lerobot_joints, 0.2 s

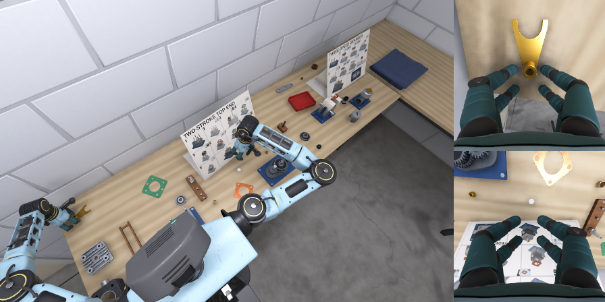R joints 86 105 -80 128 -85 95 108, 319 -418 182, 0 0 -100, -8 100 0, 23, tips 19 -20 131, 19 19 131, -19 20 131, -19 -20 131. L joints 87 46 -112 61 101 -68 26, 564 377 19, 0 0 -100, -97 -22 0, 32, tips 18 24 131, 19 -24 131, -19 -24 131, -19 23 131. Torso joints 659. Base. Camera 19 -59 1068, 35 -31 -88, -60 -80 4
{"right_j1.pos": 86.2, "right_j2.pos": 105.2, "right_j3.pos": -79.6, "right_j4.pos": 127.6, "right_j5.pos": -85.3, "right_j6.pos": 94.7, "right_j7.pos": 108.0, "right_grip.pos": 21, "right_thumb_x.pos": 18.5, "right_thumb_y.pos": -19.8, "right_thumb_z.pos": 130.7, "right_index_x.pos": 18.6, "right_index_y.pos": 19.4, "right_index_z.pos": 130.8, "right_middle_x.pos": -18.6, "right_middle_y.pos": 20.0, "right_middle_z.pos": 131.0, "right_ring_x.pos": -18.6, "right_ring_y.pos": -19.7, "right_ring_z.pos": 131.3, "left_j1.pos": 87.4, "left_j2.pos": 46.0, "left_j3.pos": -112.0, "left_j4.pos": 60.7, "left_j5.pos": 100.5, "left_j6.pos": -68.3, "left_j7.pos": 26.0, "left_grip.pos": 28, "left_thumb_x.pos": 18.4, "left_thumb_y.pos": 23.6, "left_thumb_z.pos": 130.8, "left_index_x.pos": 18.6, "left_index_y.pos": -24.3, "left_index_z.pos": 130.9, "left_middle_x.pos": -18.6, "left_middle_y.pos": -24.0, "left_middle_z.pos": 130.9, "left_ring_x.pos": -18.6, "left_ring_y.pos": 23.3, "left_ring_z.pos": 130.8, "t1.pos": 659.0, "forward.pos": 0.0, "left.pos": 0.0, "turn_left.pos": 0.0}

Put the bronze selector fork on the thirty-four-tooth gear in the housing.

{"right_j1.pos": 86.2, "right_j2.pos": 105.2, "right_j3.pos": -79.6, "right_j4.pos": 127.5, "right_j5.pos": -85.3, "right_j6.pos": 94.7, "right_j7.pos": 108.0, "right_grip.pos": 21, "right_thumb_x.pos": 18.5, "right_thumb_y.pos": -20.0, "right_thumb_z.pos": 130.8, "right_index_x.pos": 18.6, "right_index_y.pos": 19.8, "right_index_z.pos": 130.9, "right_middle_x.pos": -18.6, "right_middle_y.pos": 20.4, "right_middle_z.pos": 131.1, "right_ring_x.pos": -18.6, "right_ring_y.pos": -19.6, "right_ring_z.pos": 130.9, "left_j1.pos": 87.4, "left_j2.pos": 46.0, "left_j3.pos": -112.0, "left_j4.pos": 60.7, "left_j5.pos": 100.5, "left_j6.pos": -68.2, "left_j7.pos": 26.0, "left_grip.pos": 20, "left_thumb_x.pos": 18.4, "left_thumb_y.pos": 20.1, "left_thumb_z.pos": 130.8, "left_index_x.pos": 18.6, "left_index_y.pos": -19.9, "left_index_z.pos": 130.9, "left_middle_x.pos": -18.6, "left_middle_y.pos": -19.5, "left_middle_z.pos": 130.9, "left_ring_x.pos": -18.6, "left_ring_y.pos": 19.3, "left_ring_z.pos": 130.8, "t1.pos": 659.0, "forward.pos": 0.0, "left.pos": -0.2, "turn_left.pos": 0.0}
